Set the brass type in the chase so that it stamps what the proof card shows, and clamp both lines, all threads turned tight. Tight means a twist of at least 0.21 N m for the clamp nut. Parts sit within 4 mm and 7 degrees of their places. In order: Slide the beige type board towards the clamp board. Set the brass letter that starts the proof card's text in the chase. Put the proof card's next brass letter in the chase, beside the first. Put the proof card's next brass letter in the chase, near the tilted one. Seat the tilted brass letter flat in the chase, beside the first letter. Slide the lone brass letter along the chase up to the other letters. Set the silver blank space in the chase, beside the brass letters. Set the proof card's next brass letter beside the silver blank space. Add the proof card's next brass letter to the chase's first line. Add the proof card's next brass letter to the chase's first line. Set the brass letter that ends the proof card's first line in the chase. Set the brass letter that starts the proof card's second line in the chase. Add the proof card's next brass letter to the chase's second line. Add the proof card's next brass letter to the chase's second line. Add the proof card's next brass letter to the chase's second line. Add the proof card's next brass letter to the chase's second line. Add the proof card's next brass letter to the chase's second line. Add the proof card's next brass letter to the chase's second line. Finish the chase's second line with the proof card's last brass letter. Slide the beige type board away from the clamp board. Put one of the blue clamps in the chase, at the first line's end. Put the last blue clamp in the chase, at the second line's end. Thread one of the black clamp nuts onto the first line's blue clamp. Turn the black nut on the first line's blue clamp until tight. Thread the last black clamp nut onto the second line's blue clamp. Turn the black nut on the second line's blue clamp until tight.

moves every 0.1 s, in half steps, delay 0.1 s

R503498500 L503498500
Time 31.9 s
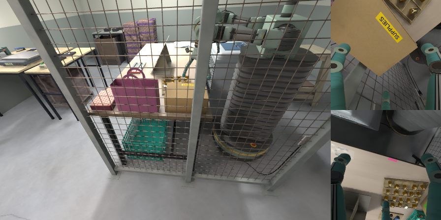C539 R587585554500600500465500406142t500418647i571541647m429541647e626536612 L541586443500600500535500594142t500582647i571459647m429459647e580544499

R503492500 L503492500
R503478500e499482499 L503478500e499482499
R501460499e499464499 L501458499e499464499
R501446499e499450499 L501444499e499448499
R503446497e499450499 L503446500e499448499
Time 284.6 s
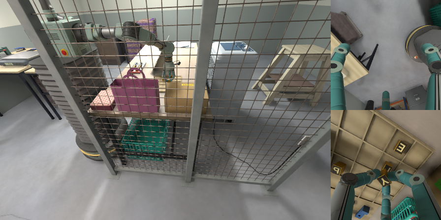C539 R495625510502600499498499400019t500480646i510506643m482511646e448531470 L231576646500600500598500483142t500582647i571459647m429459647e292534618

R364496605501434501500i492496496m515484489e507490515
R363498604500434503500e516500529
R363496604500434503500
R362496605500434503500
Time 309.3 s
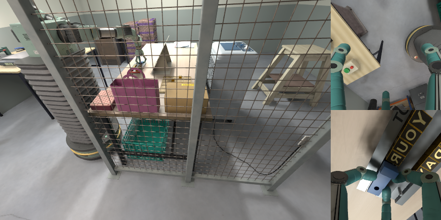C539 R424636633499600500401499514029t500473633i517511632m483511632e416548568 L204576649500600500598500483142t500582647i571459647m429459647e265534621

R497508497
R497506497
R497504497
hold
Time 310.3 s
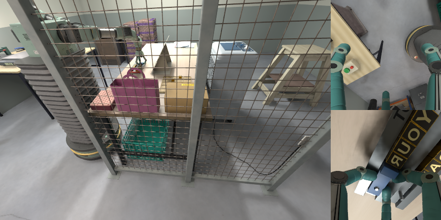C539 R424638633499600500401499514029t500473633i517511632m483511632e415549568 L204576649500600500598500483142t500582647i571459647m429459647e265534621

Rt500497500i503501500m497501500
Rt500496500i504502500m496502500
Ri507503500m494503500
Rt500500499
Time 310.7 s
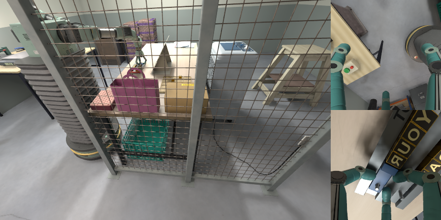C539 R424638633499600500401499514036t500470633i520513632m480513632e415549568 L204576649500600500598500483142t500582647i571459647m429459647e265534621

Rt500501500m496501501
Rt500501500i502500501
Rt500501500
hold
hold
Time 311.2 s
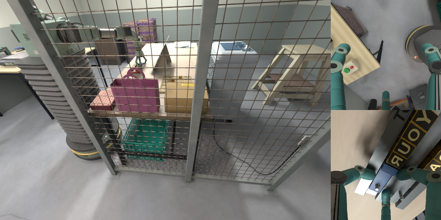C539 R424638633499600500401499514042t500471633i525514633m475514633e415549568 L204576649500600500598500483142t500582647i571459647m429459647e265534621

R497488497
R497478497
R499460496
R500448489
R502446463500502500500
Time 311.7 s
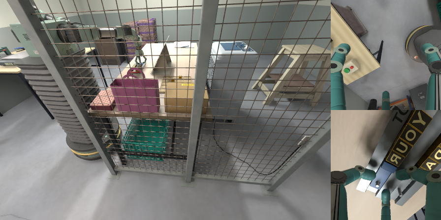C539 R424633632499600500401499514042t500471633i525514633m475514633e416546567 L204576649500600500598500483142t500582647i571459647m429459647e265534621

R505458432500504500500
R508474391500506500500
R509486361500506500500
R509494341500508500500
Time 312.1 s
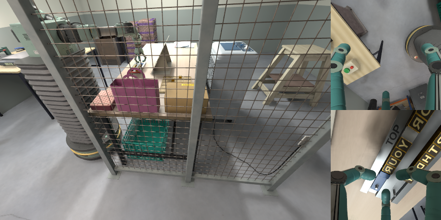C539 R426628617500600500401500517042t500471633i525514633m475514633e425541551 L204576649500600500598500483142t500582647i571459647m429459647e265534621

R506496336500508500500
R503496336500510500500
R503496336499508501500
R505498337499508501500
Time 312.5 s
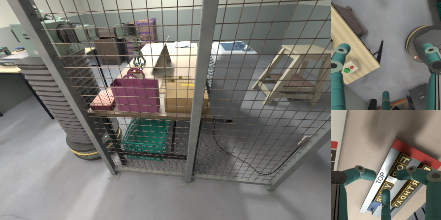C539 R428628590500600501402500522042t500471633i525514633m475514633e432540524 L204576649500600500598500483142t500582647i571459647m429459647e265534621

R509498336497508500500
R514498336497508500500e479510343
R520496336500510500500
R527500340500508500500
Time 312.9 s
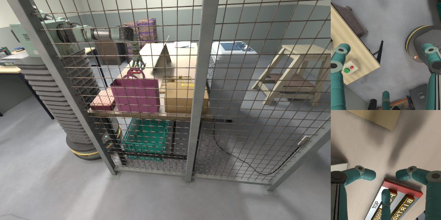C539 R431628562500600500404500526042t500471633i525514633m475514633e430542496 L204576649500600500598500483142t500582647i571459647m429459647e265534621

R534502341500508500500
R544508354499508501500e450502382
R546512369499508501500e453504405
R538512406
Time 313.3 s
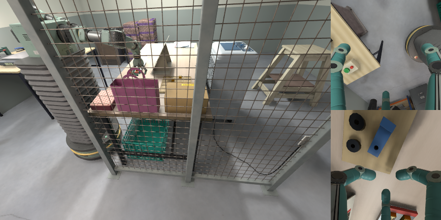C539 R438629537499600500405499531042t500471633i525514633m475514633e422543474 L204576649500600500598500483142t500582647i571459647m429459647e265534621

R525508440
R512502473499502499500
hold
hold
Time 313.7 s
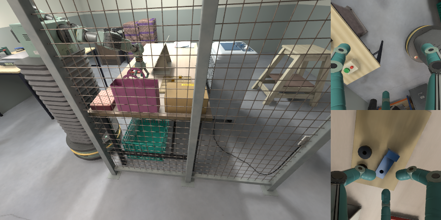C539 R442631530500600500405500532042t500471633i525514633m475514633e419543469 L204576649500600500598500483142t500582647i571459647m429459647e265534621

hold
R497498497
hold
R497504497500498500500
R497514497500496500500
R496526499500494500500
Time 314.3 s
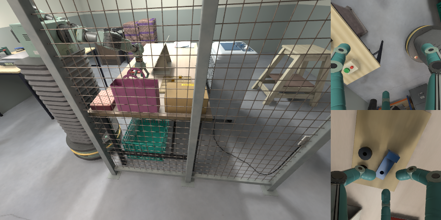C539 R442631529500600500405500532042t500471633i525514633m475514633e419543469 L204576649500600500598500483142t500582647i571459647m429459647e265534621

R497534500
R497536500
R499530499
R499522499
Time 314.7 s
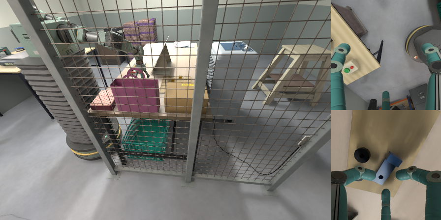C539 R441637529500600499405500530042t500471633i525514633m475514633e420544472 L204576649500600500598500483142t500582647i571459647m429459647e265534621

R499514499
R497508497
hold
hold
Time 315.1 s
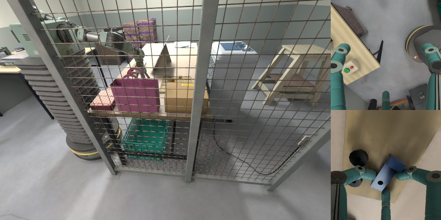C539 R441640529500600500405500530041t500471633i525514633m475514633e421545473 L204576649500600500598500483142t500582647i571459647m429459647e265534621

hold
Rt500509500i492496500m507496500
Rt500513500i489494500m510494500
Rt500502500i489494500m511494500
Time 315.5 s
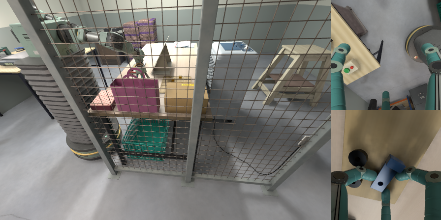C539 R442640529500600500405500530033t500475634i520513634m479513634e421545473 L204576649500600500598500483142t500582647i571459647m429459647e265534621

Rt500500498i500498498m500498498
R497498500t500503496i500496495m501496495
Rt500507496i498495495m501496495
hold
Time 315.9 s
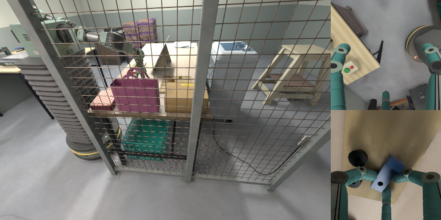C539 R441641529500600499405500530030t500474632i518512632m482512631e421545473 L204576649500600500598500483142t500582647i571459647m429459647e265534621

Ri498495497m502495498
Rt500505497m501495498
Ri499494497
hold
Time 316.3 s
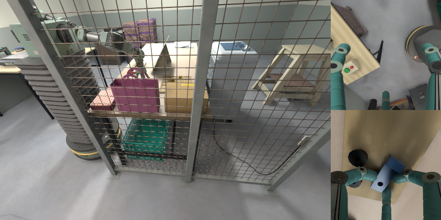C539 R441641529500600500405500530030t500474632i518512631m482512631e421545473 L204576649500600500598500483142t500582647i571459647m429459647e265534621

hold
R499482499i496496498m504497498
R499466499
R499440499e488488478
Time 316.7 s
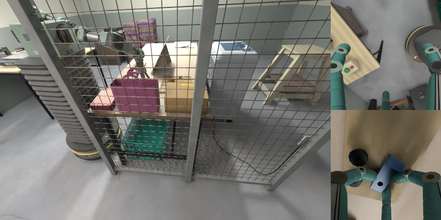C539 R442639529500600500405500530028t500474632i516511631m484512631e420544472 L204576649500600500598500483142t500582647i571459647m429459647e265534621

R494422503
R485422519i499497498m500496499
R470438540500498500500t500507498i497497498m504495497
R452464576500496500500i497498499
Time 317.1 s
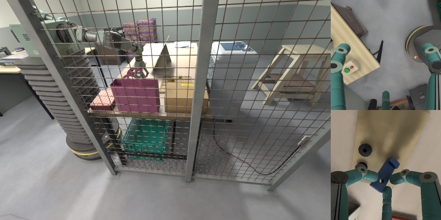C539 R440627532500600500405500530024t500476632i514508629m484512631e419541470 L204576649500600500598500483142t500582647i571459647m429459647e265534621

R439482608500494500500t500507498m505494497
R436492633500492500500i498499500m506493497
R437494642500492500500
R443494648500492500500
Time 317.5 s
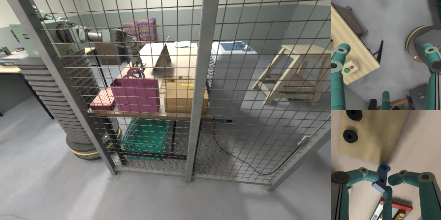C539 R430625552500600500403500526020t500477633i511506628m486513632e427541486 L204576649500600499598500483142t500582647i571459647m429459647e265534621

R450494649500492500500
R457496653503492500500
R463496656503492500500
R468496656503494500500e503492670
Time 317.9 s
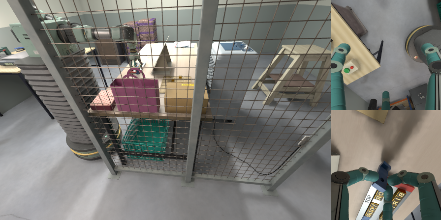C539 R422625578500600500402500521020t500477633i511506628m487513632e432541513 L204576649500600500598500483142t500582647i571459647m429459647e265534621

R471494656500494500500e490490668
R473494657500494500500e477490664
R473496657501492499500t500507496m502492496e464496663
R471500656501492499500
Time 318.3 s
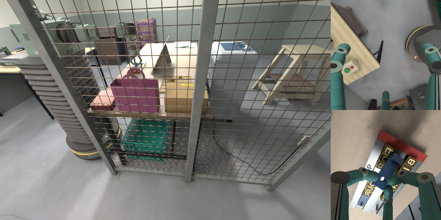C539 R417626605499600499402499518019t500477633i511506628m488513631e429539541 L204576649500600500598500483142t500582647i571459647m429459647e265534621

R471504656501492499500
R470518646501492499500t500506498i497499500m503495499
R469530629t500504500
R477526589503496500500t500502503i500500504m500501505
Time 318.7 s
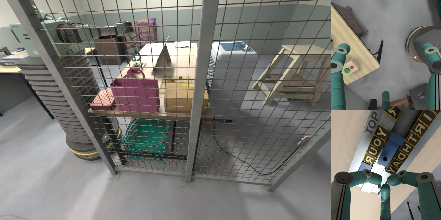C539 R413627628500600499401500514009t500485629i510506628m490505628e421541560 L204576649500600500598500483142t500582647i571459647m429459647e265534621

R487514545t500502503m499501504
Rt500499501i502501502m498501502
Rt500502499i497498498m503498498
Rt500501500i500500501m501500500
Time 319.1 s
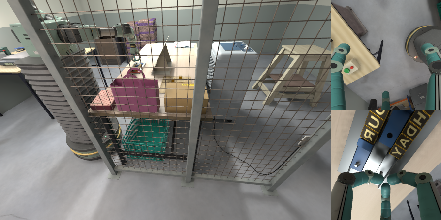C539 R411630636499600500401499512008t500486632i510506631m490506631e414544570 L204576649500600500598500483142t500582647i571459647m429459647e266534621

Rt500503500i497498499m503499499
Rt500503499i496498498m504498498
R497494497t500500499i499499498m501499498
R497490497t500492501i508505501m492504501
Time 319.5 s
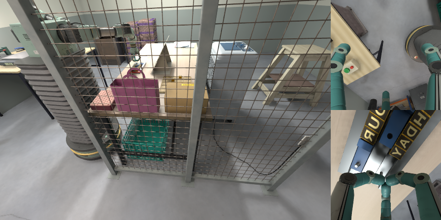C539 R411631636499600500401499512002t500489631i507504630m493504630e414545570 L204576649500600500598500483142t500582647i571459647m429459647e265534621

R500484480500492500500t500484502i515509502m485509502
R504480459500482500500t500485502i515509503m485509503
R509480422500464500500
R512482389500448500500
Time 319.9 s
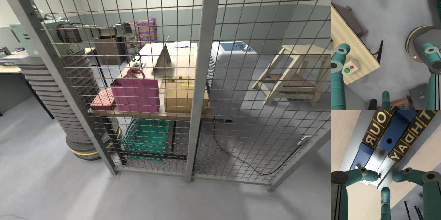C539 R411628631499600500400499504036t500473633i522513633m478513633e418542565 L204576649500600499598500483142t500582647i571459647m429459647e265534621

R516490368500438500500i502501500m498501500
R515496367500436500500
R511502391499448499500
R505502426499464499500
